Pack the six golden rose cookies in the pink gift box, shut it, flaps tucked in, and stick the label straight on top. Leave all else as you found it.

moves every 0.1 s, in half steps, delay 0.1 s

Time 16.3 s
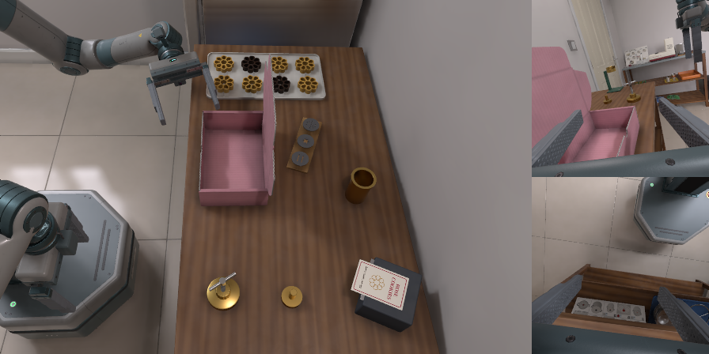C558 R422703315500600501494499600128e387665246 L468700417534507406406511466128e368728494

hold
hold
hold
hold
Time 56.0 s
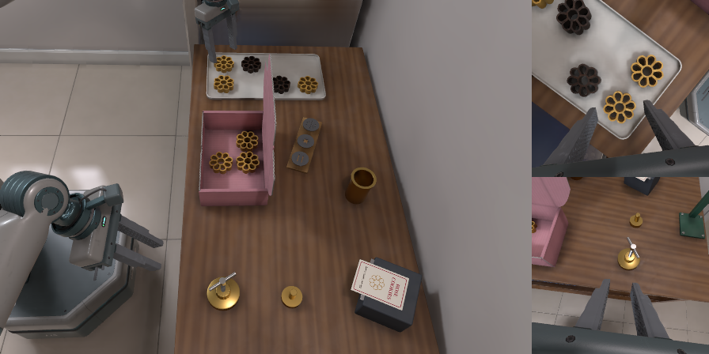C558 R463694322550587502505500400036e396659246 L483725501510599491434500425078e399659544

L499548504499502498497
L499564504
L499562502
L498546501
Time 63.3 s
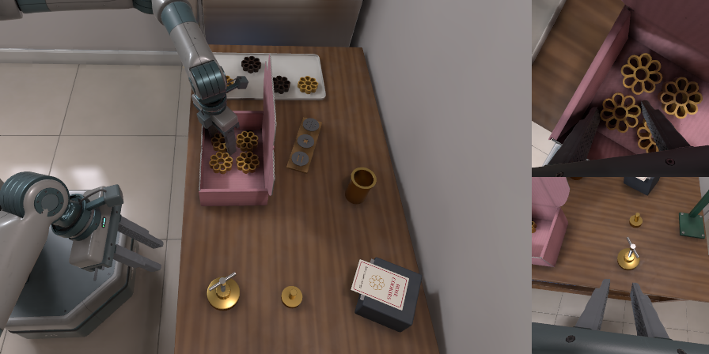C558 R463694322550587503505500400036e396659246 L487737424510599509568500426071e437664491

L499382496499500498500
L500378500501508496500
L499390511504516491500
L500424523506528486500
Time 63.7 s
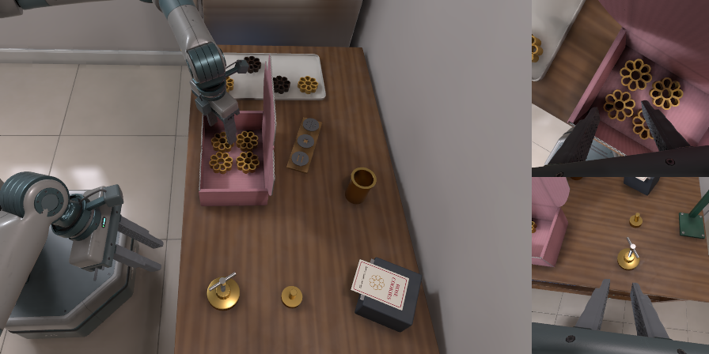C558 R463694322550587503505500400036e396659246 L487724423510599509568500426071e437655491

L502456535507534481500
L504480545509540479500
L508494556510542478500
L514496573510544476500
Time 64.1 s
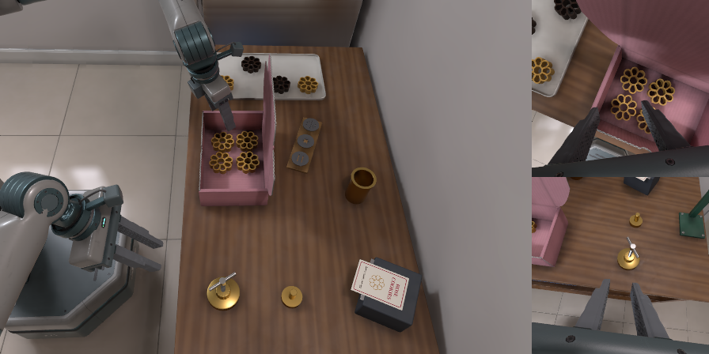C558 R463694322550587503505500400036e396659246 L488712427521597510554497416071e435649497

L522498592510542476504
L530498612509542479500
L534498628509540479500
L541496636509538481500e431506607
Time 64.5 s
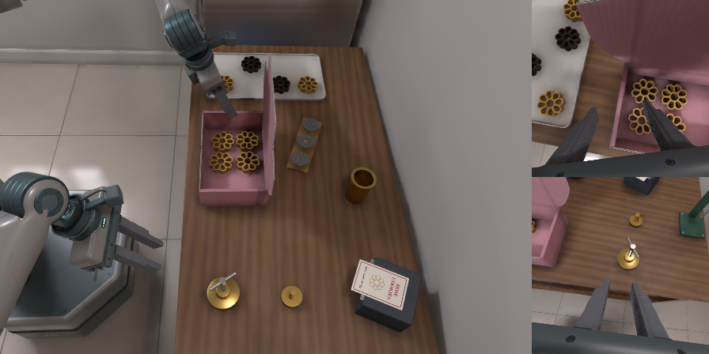C558 R463694322550587503505500400036e396659246 L490712437533594509536497407075e429649510

L547496638507534481503e427508602
L560496633508530483500e436510583
L573500625506524486500e446512565
L592504611504518491500e472514533
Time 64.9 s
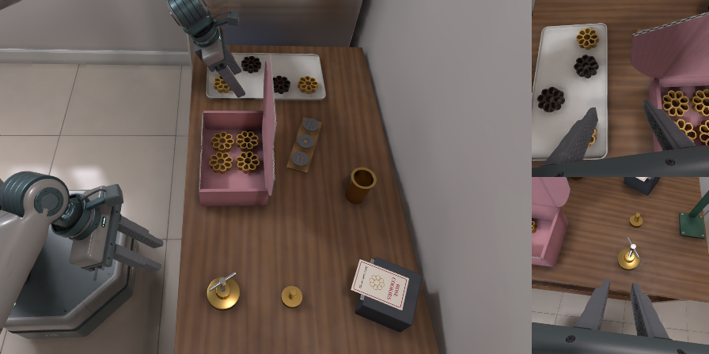C558 R463694322550587503505500400036e396659246 L498711460545589505514498401078e418650526

L606508595502510493500e499514502
L619514576e522518475
L627522558e542522451
L632530541e559524429
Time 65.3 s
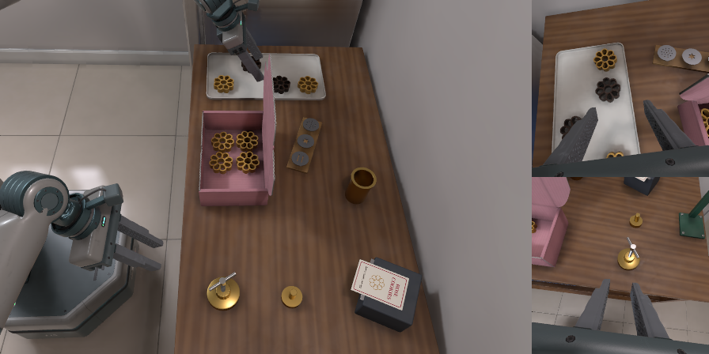C558 R463693322550586502505500400036e396659246 L511712474549587503507499400078e415652529

L635536528
L633540521
L627542516
L612538512
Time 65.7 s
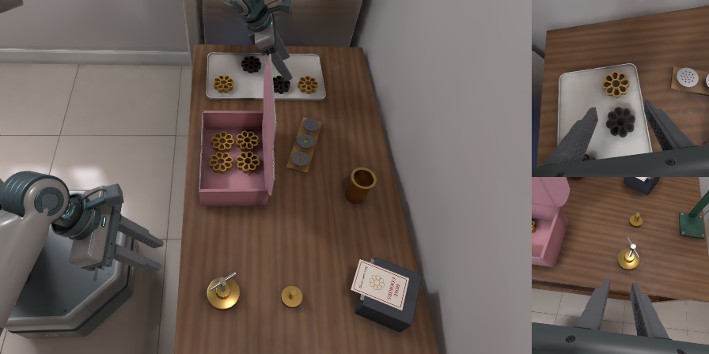C558 R463694322550587502505500400036e396659246 L534718482549587503506499400078e424656518

L594530509
L562520505
L534510503
hold
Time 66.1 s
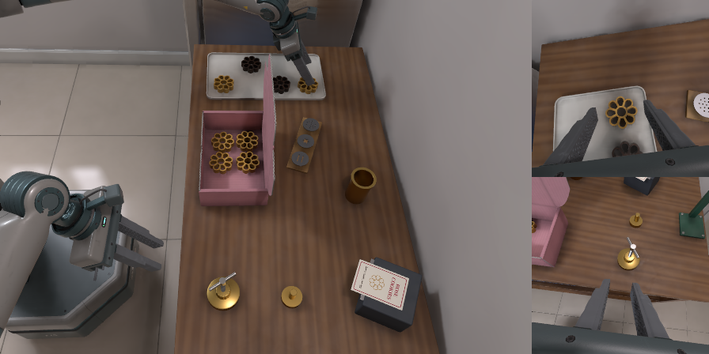C558 R463694322550587502505500400036e396659246 L550723484549587503506499400078e433660501

hold
hold
hold
hold
hold
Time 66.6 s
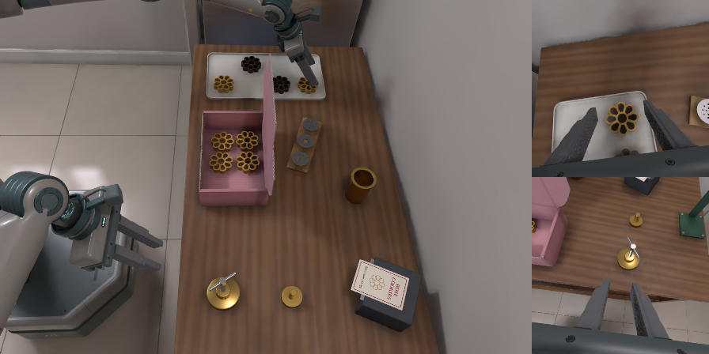C558 R463694322550587503505500400036e396659246 L552724484550587503506500400078e435661498

L496498499
L494498500
L494498500
hold
hold
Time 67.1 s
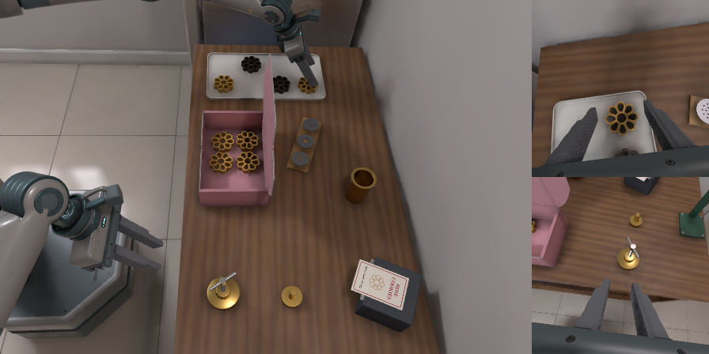C558 R463694322550587503505500400036e396659246 L552724484550587503507500400078e434661498

hold
L494522502500502500497
L492546502499502498496
L493562504
L495560504
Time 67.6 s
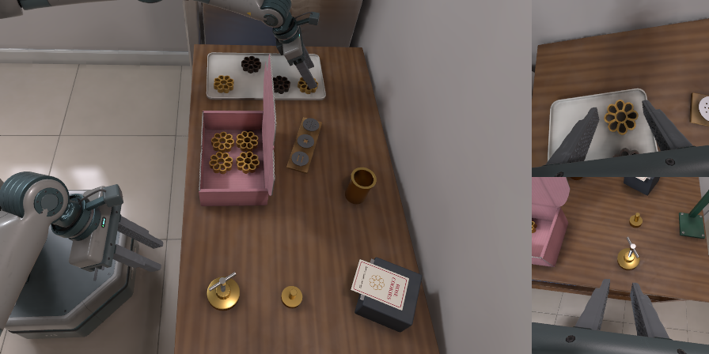C558 R463694322550587503505500400036e396659246 L551728484550587503506500400074e434662499

L496544501
L496530499500500500500
hold
hold
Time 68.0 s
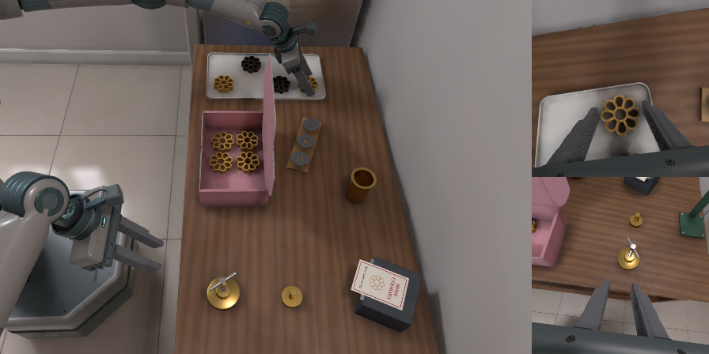C558 R463694322550587503505500400036e396659246 L551735484550586503506500400074e434667499

hold
L496500501500500500497
L496498501500500500496
L496498501500500500497
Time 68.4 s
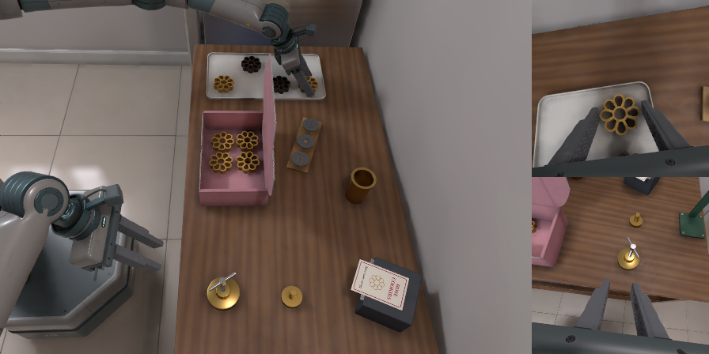C558 R463694322550587503505500400036e396659246 L551736484550587503506500400070e434667498

hold
L496498501500500500497
hold
L496498501500500500497
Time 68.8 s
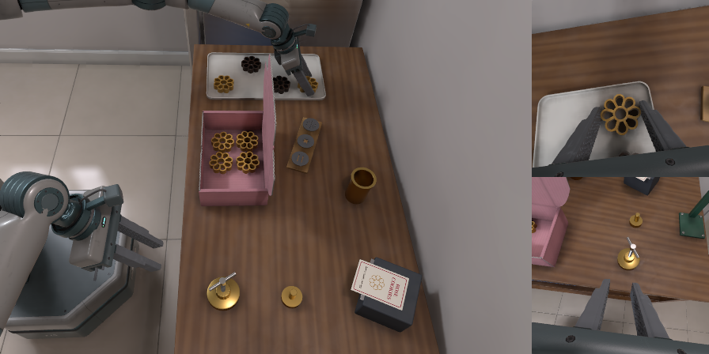C558 R463694322550587503505500400036e396659246 L551736484550587503506500400064e434667498

hold
L498492501
L498468501
L494438500
L472410497
L444396493
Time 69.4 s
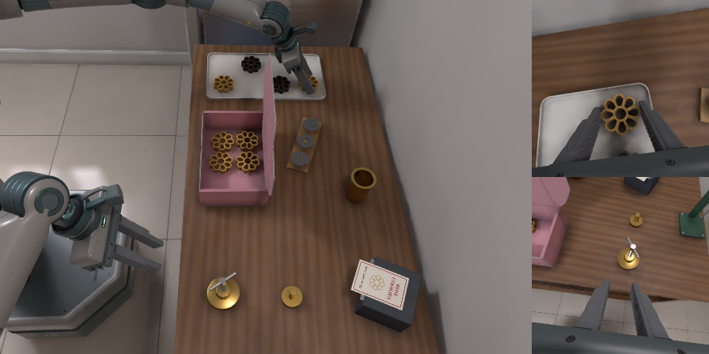C558 R463694322550587503505500400036e396659246 L551733484550587503506500400064e434665499

L406406489
L378426487
L358446482
L350458478500502500500e427470604
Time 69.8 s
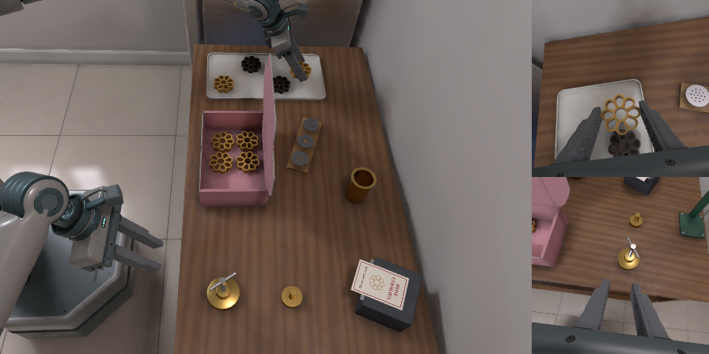C558 R463694322550587503505500400036e396659246 L543720482550586503506500400064e428657513

L351466465498506501500e433472587
L353472450499510502500
L361482429499518502500
L374486409499524502500
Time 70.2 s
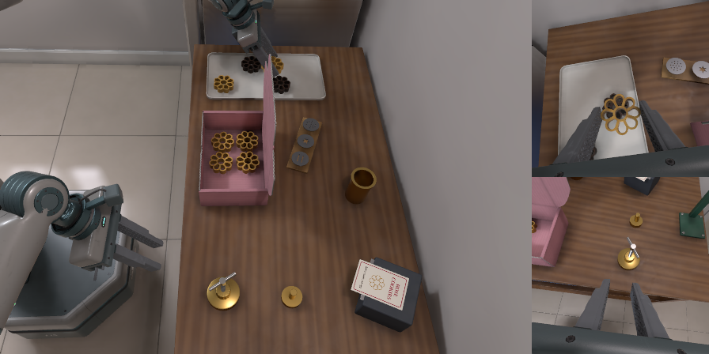C558 R463694322550587503505500400036e396659246 L519713478551586502504500400064e416652528

L401492385501528502500
L427496367501532502500
L457500350501534502500e544496450
L481502343499536502500
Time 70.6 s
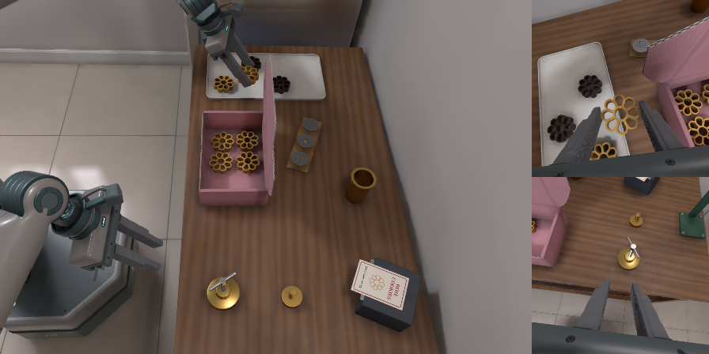C558 R463694322550587502505500400036e396659246 L502711462551586496491500400064e414652531

L494502340499536502500
L502500339499536502500
L505500341500534500500e564500403
L507500342500534500500
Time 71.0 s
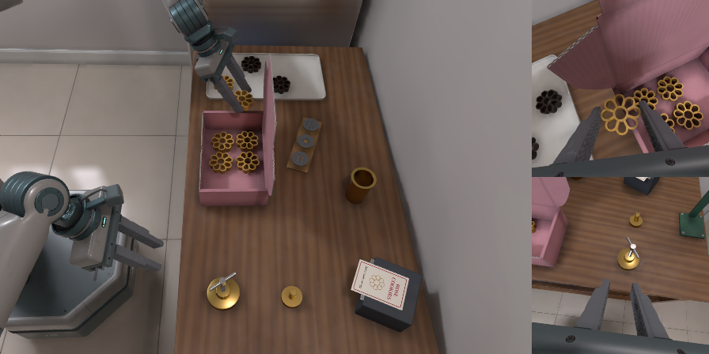C558 R463694322550587502505500400036e396659246 L501711438548587486472500404064e423651520

L507500340499534498500
L507500342498534499500
L510504343498534499500
L516512350498530501500
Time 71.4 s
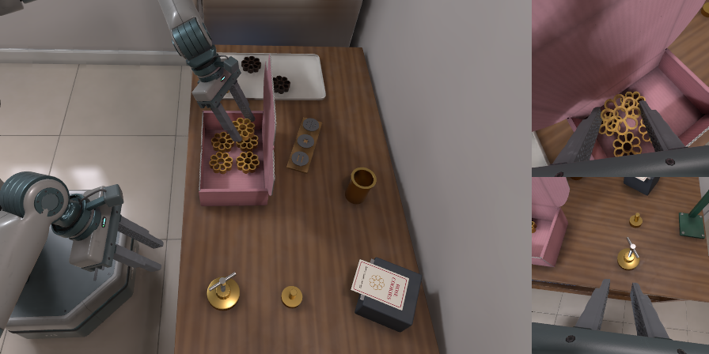C558 R463694322550587502505500400036e396660246 L502712413545587478455500411064e432651504

L525520375500522500500
L530526406e528518409
L523520443
hold
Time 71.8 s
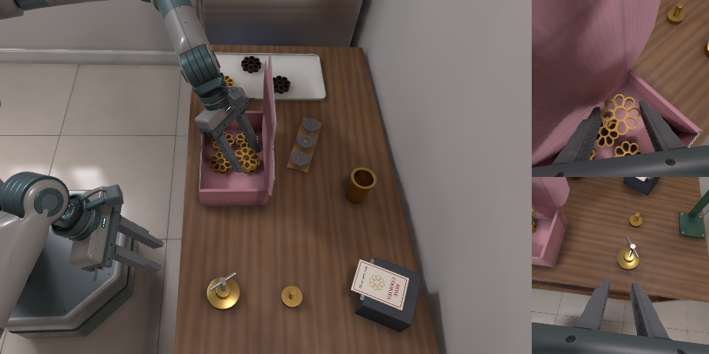C558 R463694322550587502505500400036e397660246 L505715392540587472444500417064e439654487

hold
hold
L498498501498500499500
hold
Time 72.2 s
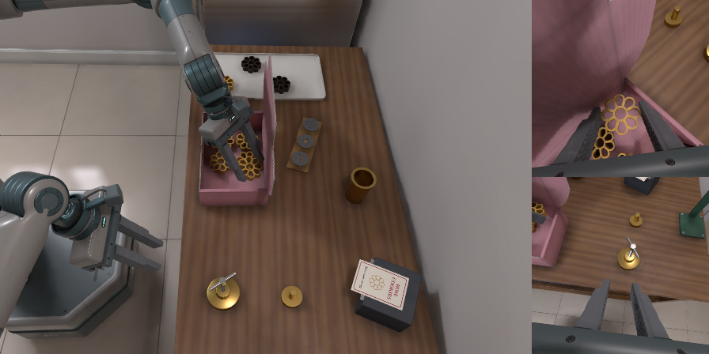C558 R463694322550587502505500400036e396659246 L507716389541587472443500418064e440655483

hold
L497534503
L497568505
L497596505
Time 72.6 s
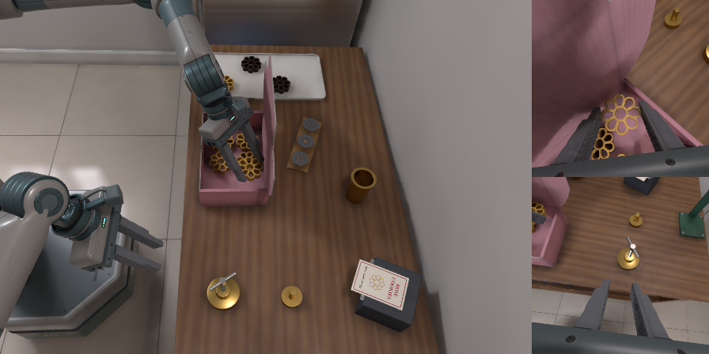C558 R463694322550587503505500400036e396659246 L507716389541587471443500418064e439655484

L499598504
L497580503
L497556503
L496532501
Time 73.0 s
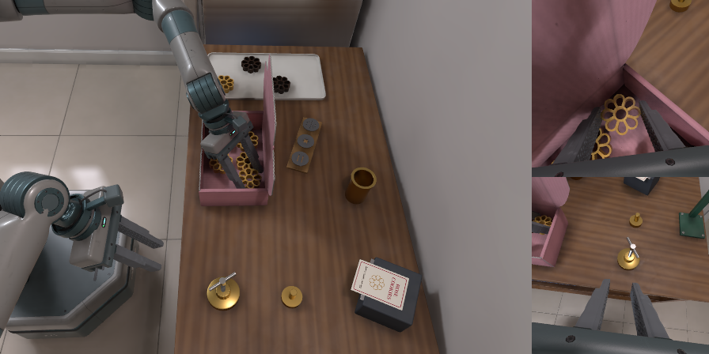C558 R463694322550587503505500400036e396659246 L508730389541587471443500418064e439664483

L496518501
hold
L499502502500500500508
hold
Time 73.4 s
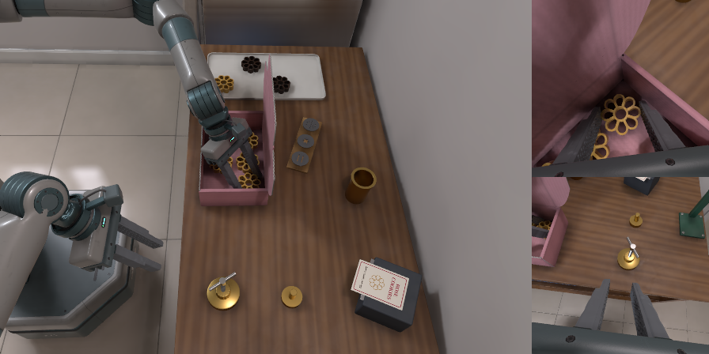C558 R463694322550587503505500400036e396659246 L507736389541586471443500418064e439667483

hold
hold
L498494501
L498472501
L498442501
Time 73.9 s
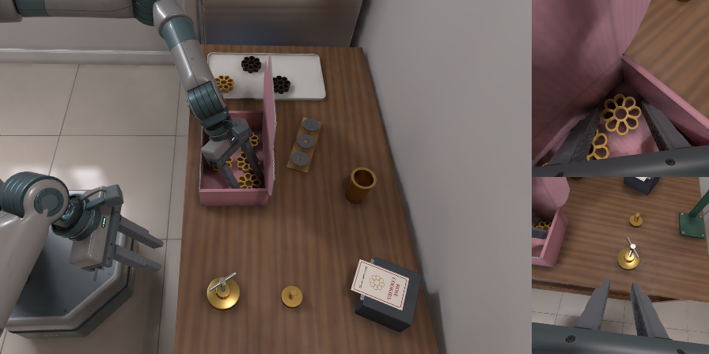C558 R463694322550587503505500400036e396659246 L507736389541587471443500418072e439667483

L496404501e504444501
L494380508500498500500e502428508
L487384535501492504500e497428526
Re502502501 L478406571502486508503e488438547
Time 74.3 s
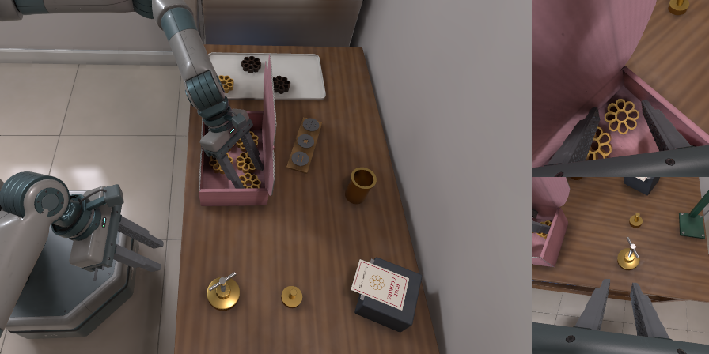C558 R463694322550587503505500400036e396659246 L507725389541586471443500418072e439660484

L468440607504478513500e477456573
L462468629504474515500e472470583
L457486641505470517500e467482588
L454492646505470517500e462486592
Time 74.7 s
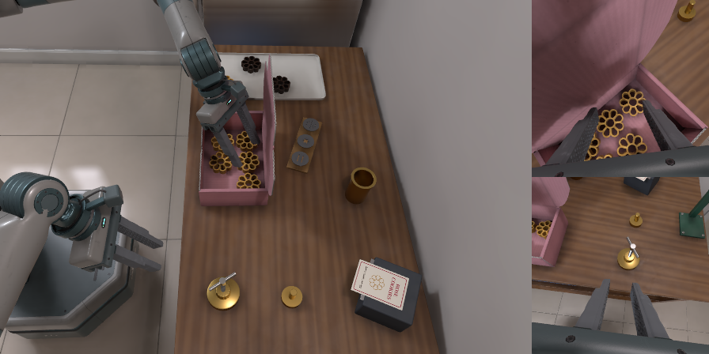C558 R463694322550587503505500400036e396659246 L504713402539589476451498413075e437652493

L453496649505470519500e459484589
L453496649505470519503
L453498649505468519500
L453496649505468519500
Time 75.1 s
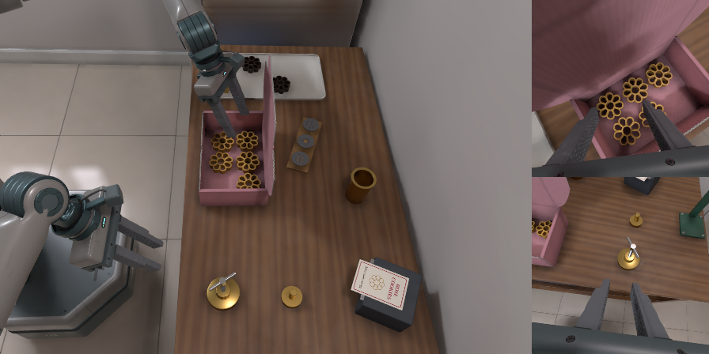C558 R463694322550587503505500400036e396659246 L497713424534593484466497406078e430649508

L453498649505468519500
L453500649505470519500
L456510645505470519500
L462524644507470517500e448502565
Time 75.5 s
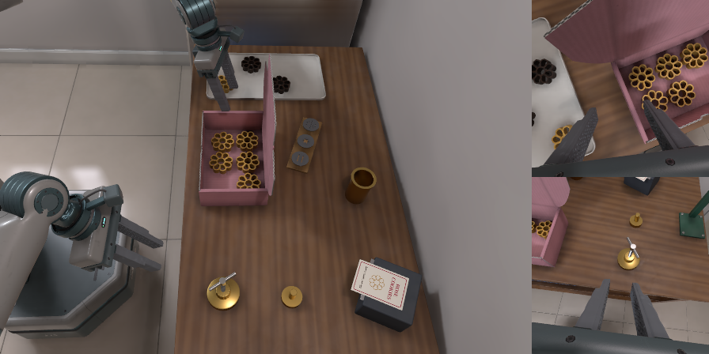C558 R463694322550587503505500400036e396659246 L490712447527596492483496402078e422648521

L470544637507472517500
L479560631506474515500
L484560611504478513500
L488554589503482510500
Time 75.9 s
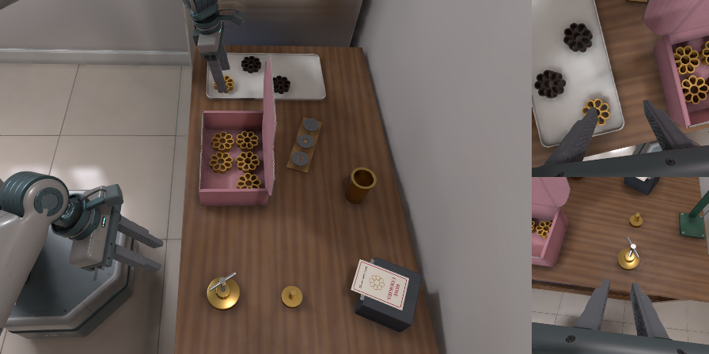C558 R463694322550587503505500400036e396659246 L485718468519598498498498400078e414649531

L491534557
hold
L497506511
hold
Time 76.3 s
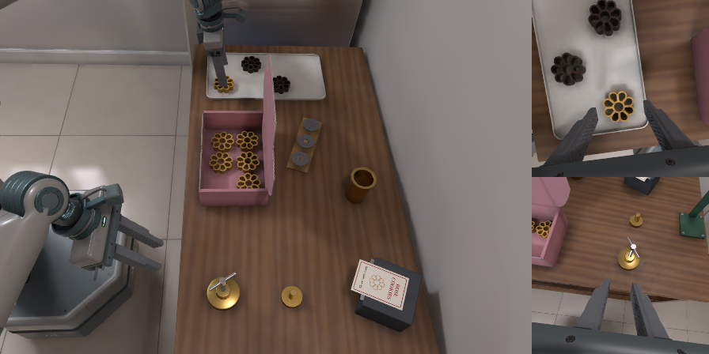C558 R463694322550587502505500400036e396659246 L484725479515599500506499400078e410653535

hold
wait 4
L500498500
hold
hold
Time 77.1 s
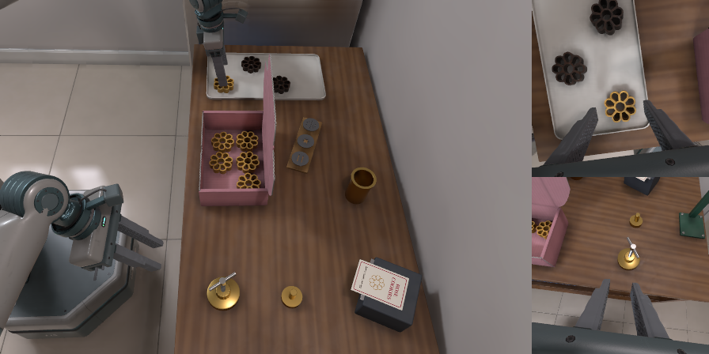C558 R463694322550587502505500400036e396659246 L484725480515599501506500400078e410653535

hold
hold
L498522501501500502500
L496546501501500502497
L497562503
